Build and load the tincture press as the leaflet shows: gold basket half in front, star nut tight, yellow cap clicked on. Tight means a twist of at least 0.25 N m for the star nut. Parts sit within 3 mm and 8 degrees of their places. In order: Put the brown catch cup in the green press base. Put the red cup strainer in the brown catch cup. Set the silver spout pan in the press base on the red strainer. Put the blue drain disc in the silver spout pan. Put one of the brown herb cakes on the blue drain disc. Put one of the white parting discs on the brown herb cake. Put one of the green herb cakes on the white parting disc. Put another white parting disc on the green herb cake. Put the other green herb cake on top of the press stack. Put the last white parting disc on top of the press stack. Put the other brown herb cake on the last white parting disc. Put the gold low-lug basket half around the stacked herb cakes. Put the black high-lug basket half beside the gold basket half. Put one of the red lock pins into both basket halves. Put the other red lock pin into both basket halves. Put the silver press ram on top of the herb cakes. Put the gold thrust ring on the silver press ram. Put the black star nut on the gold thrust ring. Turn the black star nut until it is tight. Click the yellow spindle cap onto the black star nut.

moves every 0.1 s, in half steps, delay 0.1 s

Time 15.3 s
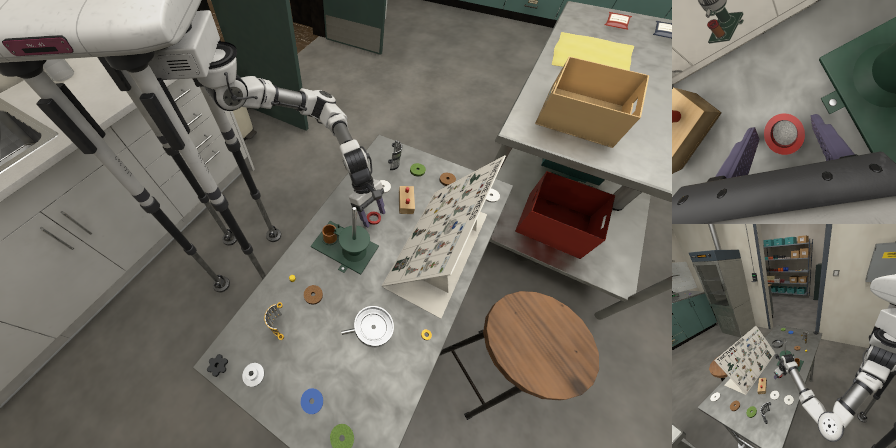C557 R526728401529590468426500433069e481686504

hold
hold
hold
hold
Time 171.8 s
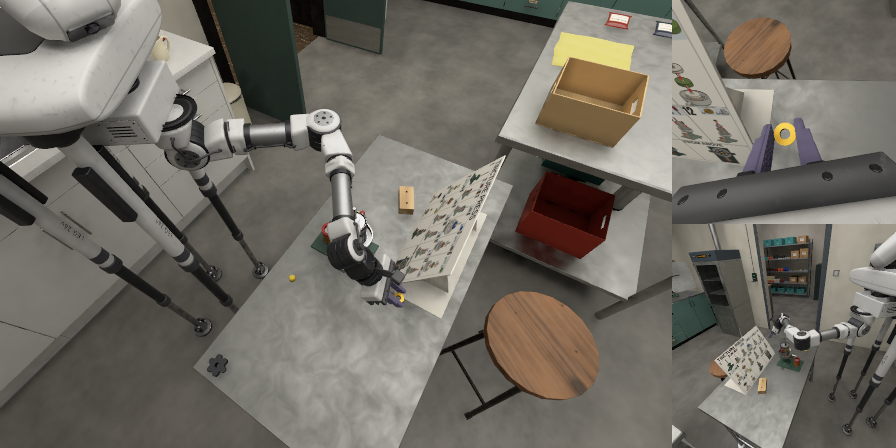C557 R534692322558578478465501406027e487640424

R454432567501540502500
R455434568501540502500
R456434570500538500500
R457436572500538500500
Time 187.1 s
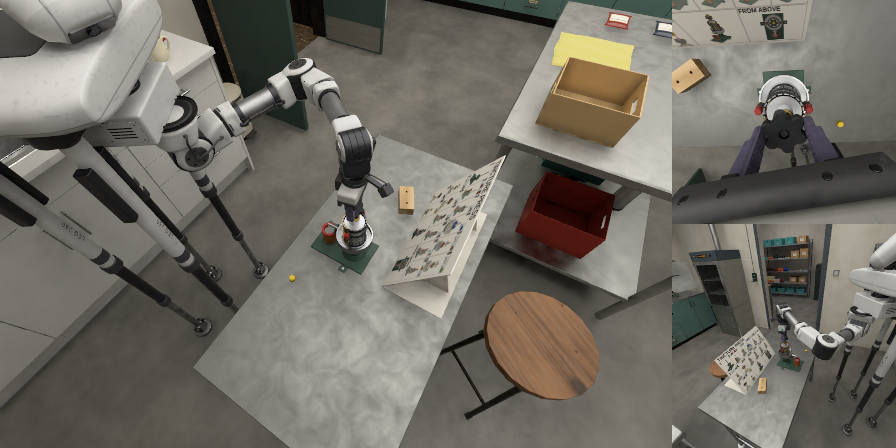C557 R508672371501600500444500417049e474628454

R500504500500618500500e496484502
R500504500500618500500
R500502500500618500500
R501502502500618500500
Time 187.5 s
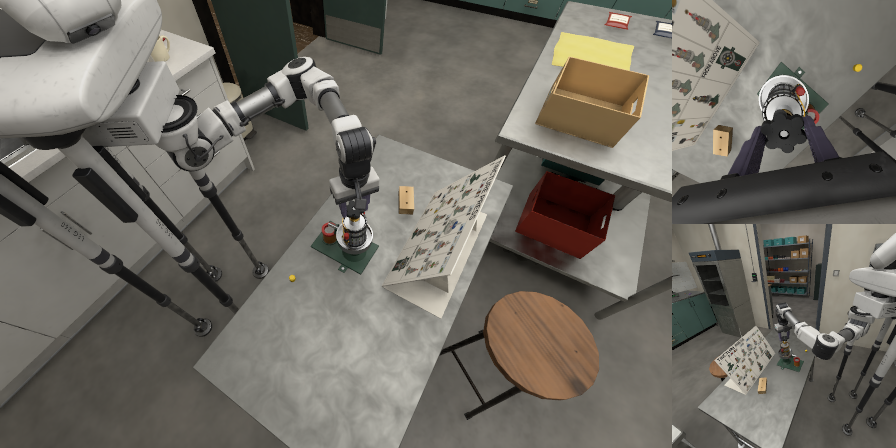C557 R508672371500600500401500486049e474627454

R500502500500618500500e498494501
R500502500500618500500e496484502
R501502502500616500500
R501502502500616500500
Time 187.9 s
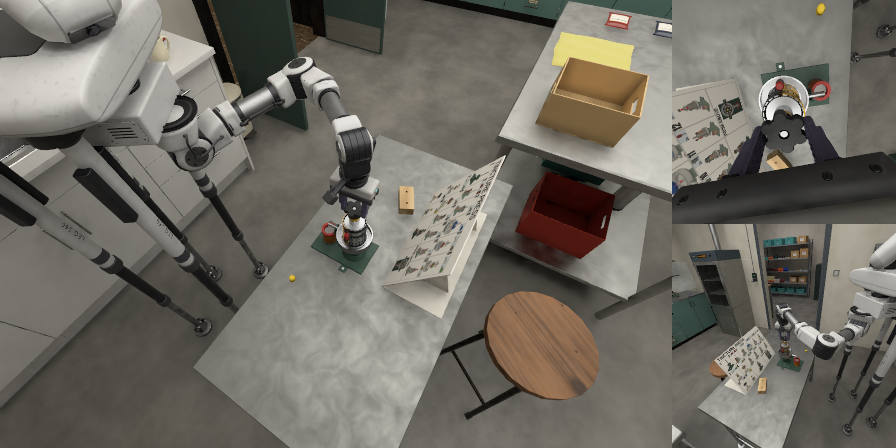C557 R508672371500600500424500564049e474627454

R501502502500618500500e500502500
R500502500500618500500e496486502
R500500500500616500500
R500500500500616500500
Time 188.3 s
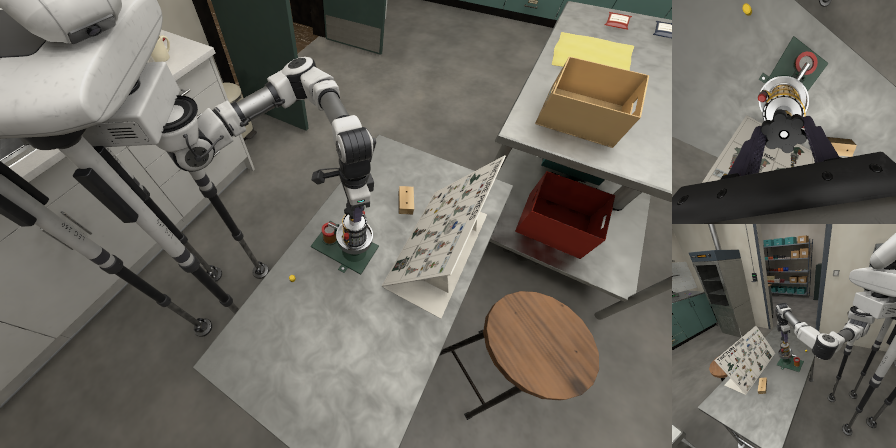C557 R508672371500600500496500600049e474626454

R500500500500616500500
R500500500499612498500
R500502500500588500500
R500502500500558500514
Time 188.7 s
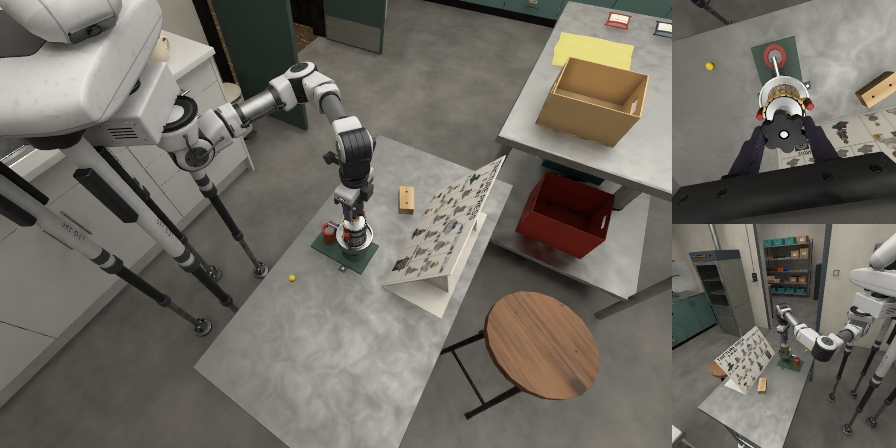C557 R508672371500600500566500575049e475630454

R500502500500528500500
R500502500500510500500
hold
R500500500500496500500
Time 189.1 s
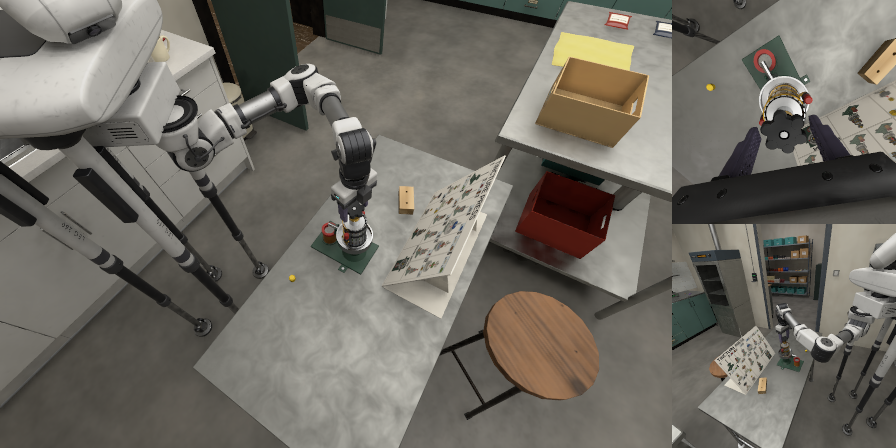C557 R508673371500600500575500566063e475631454

R502500499500482500500
R502500499500464500500
R500500500500432500500
R500500500500402500500
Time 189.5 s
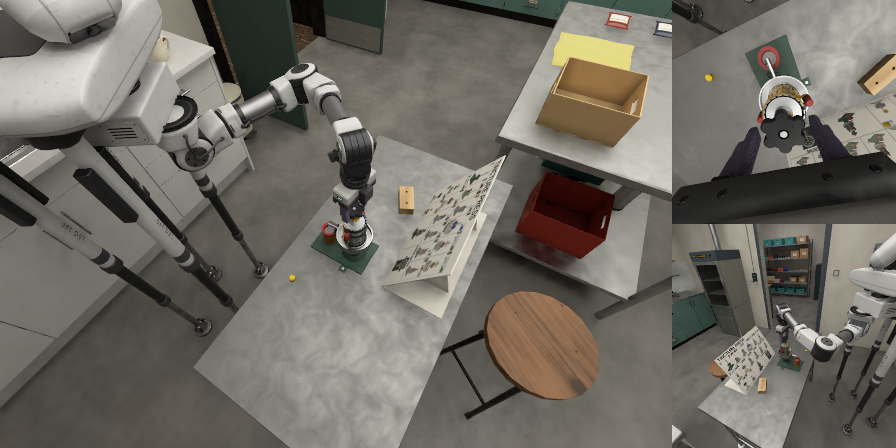C557 R508673371500600500555500583063e475629454

R500500500500388500500
R500500500500384500500
R500500500500384500500
R500500500500386500500
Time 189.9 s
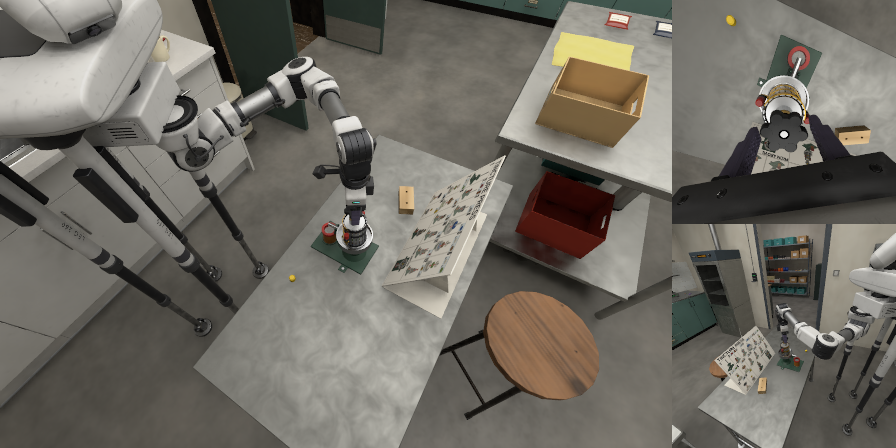C557 R508673371500600500477500597063e474625454

R500500500500386500500
R500500500500384500500
R500500500500384500500e495484503
R500500500500384500500
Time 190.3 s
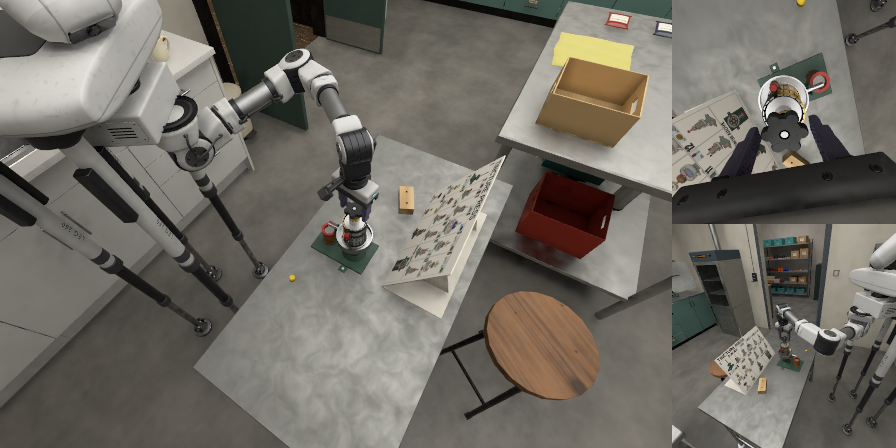C557 R508673371500600500413500549063e473620454

R500500500500386500500
R500500500500386500500
R497500499500386500500
R499500498500384500500
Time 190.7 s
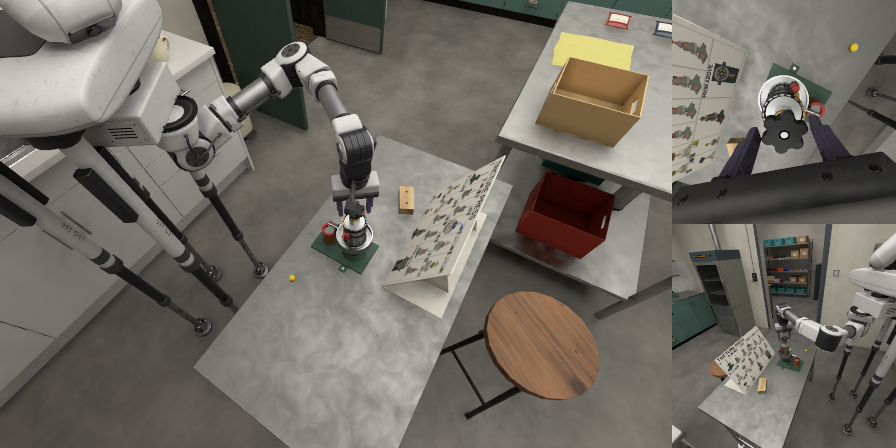C557 R508673371500600500405500470063e471615454

R500500500500384500500
R500500500500384500500
R500500500500386500500e500500500
R500500500500386500500e502508504
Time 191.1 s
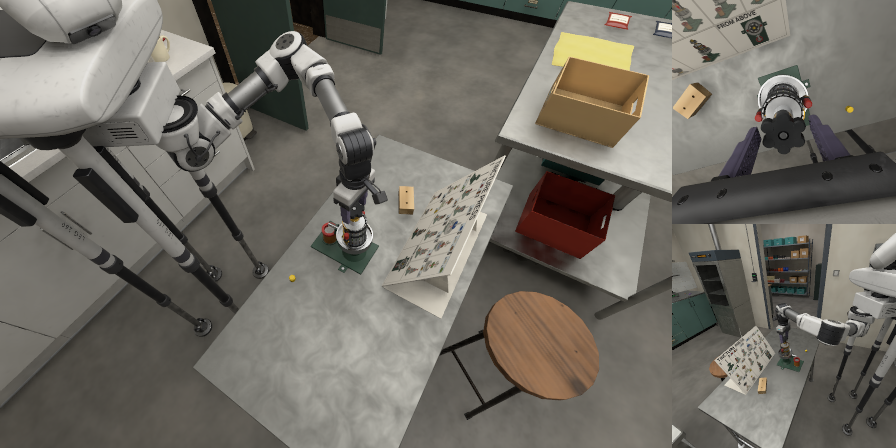C557 R508673371500600500457500410063e470610453

R500502500500384500500e499502503
R500500500502384499500e502504499
R500500500500386500500
R500500500500386500500e500500500
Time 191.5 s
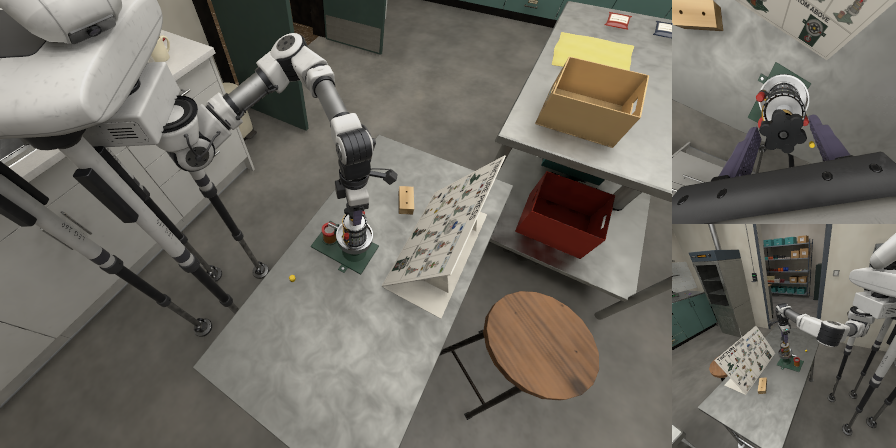C557 R508673371500600500537500407063e470611453

R500500500500384500500e501504502
R500500500500390500500
R500500500500414500500
R500500500500444500500
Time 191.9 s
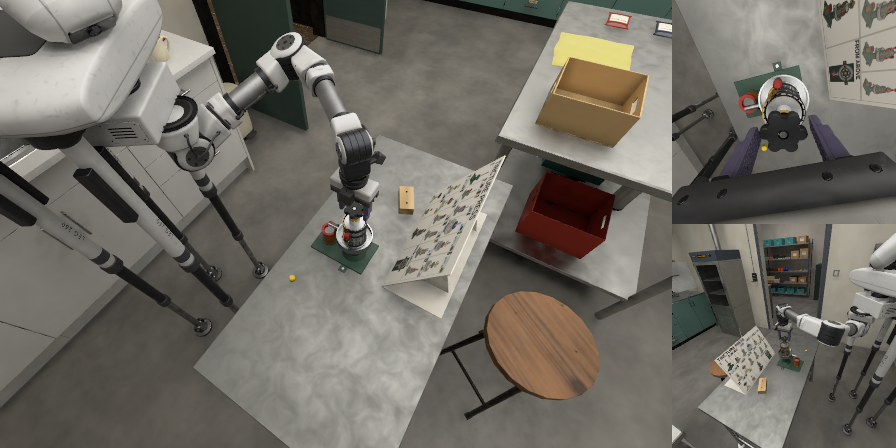C557 R508673371501600500590499457063e469609453

R500500500500472500500
hold
hold
R500500500500500500477
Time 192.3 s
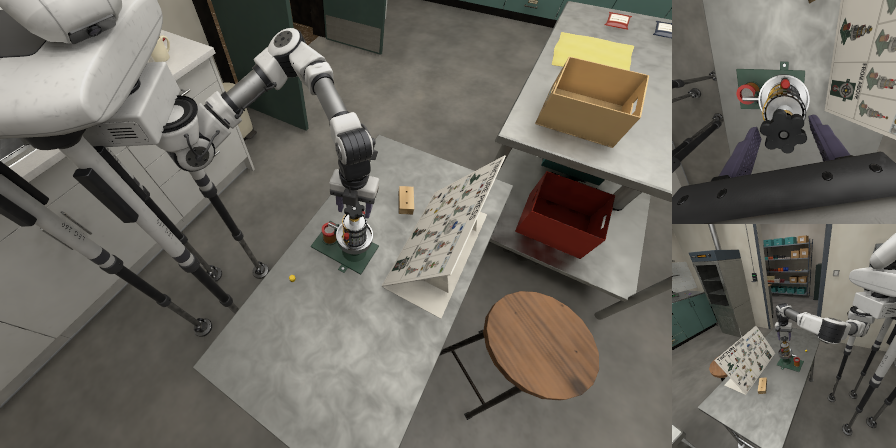C557 R508673371501600500595499469063e469608453

hold
hold
hold
hold
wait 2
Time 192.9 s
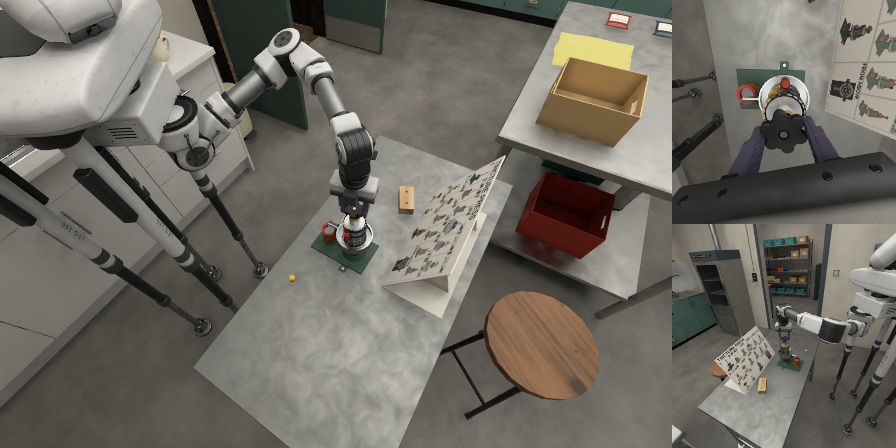C557 R508673371501600500595499469049e469608453

hold
R500500500500516500500
R500502500500538500500e506520504
R500502500500570500500
R500502500500596500500
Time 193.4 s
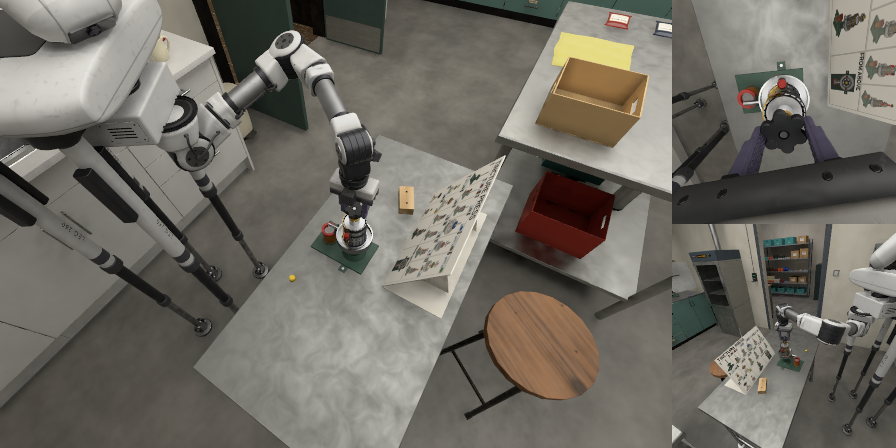C557 R508673371500600500584499445049e470611453

R500502500500612500500
R500502500500614500500
R500502500500614500500
R502500499500614500500
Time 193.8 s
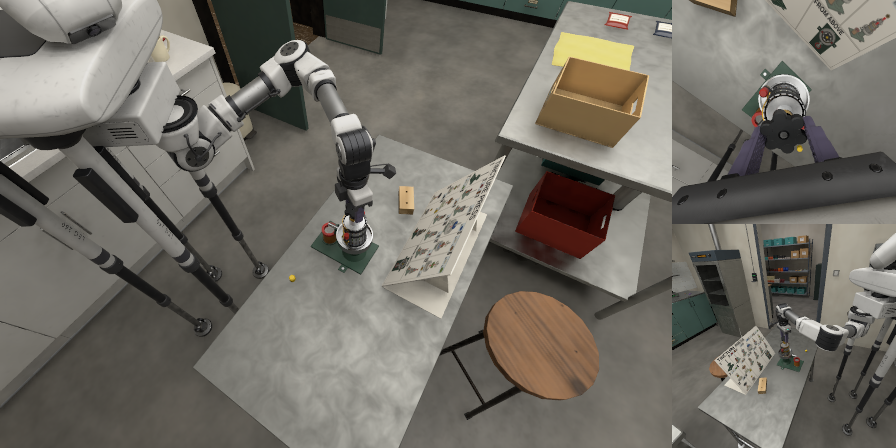C557 R508673371500600500519500402049e471617454

R502500499500616500500
R502500499500614500500
R502500499500614500500
R502500499499614498500
